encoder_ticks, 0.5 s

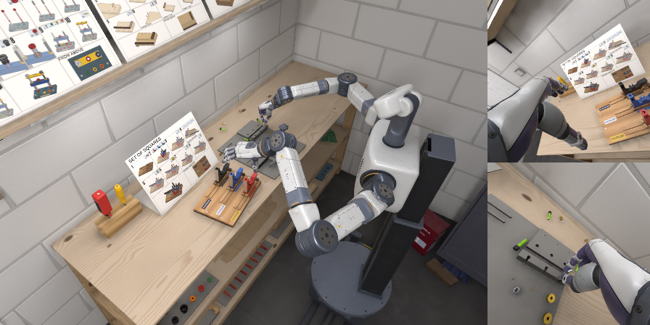R joints 92 54 -95 89 60 -64 58, 663 -334 97, 0 0 -100, 97 -26 0, 0, tips 15 39 124, 17 55 125, 7 45 63, -10 43 56, -22 42 51. L joints 114 63 -80 111 73 -81 49, 559 279 362, 26 0 -97, -97 0 -26, 96, tips 15 12 123, 21 -106 124, 4 -106 125, -13 -107 122, -28 -104 102. Torso joints 669. Base. Camera 216 1123 1253, 26 -67 -70, -93 -36 -1
3093,2661,961,3062,2733,1321,2712,0,15,39,124,17,55,125,7,45,63,-10,43,56,-22,42,51,3345,2762,1140,3315,2876,1127,2601,96,15,12,123,21,-106,124,4,-106,125,-13,-107,122,-28,-104,102,669,0,0,2048

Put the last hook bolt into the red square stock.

3123,2541,965,3160,2699,1209,2869,0,16,49,120,18,45,121,7,45,63,-10,43,56,-22,42,51,3348,2761,1142,3312,2878,1125,2598,96,15,12,123,21,-106,124,4,-106,125,-13,-107,122,-28,-104,102,667,0,0,2048
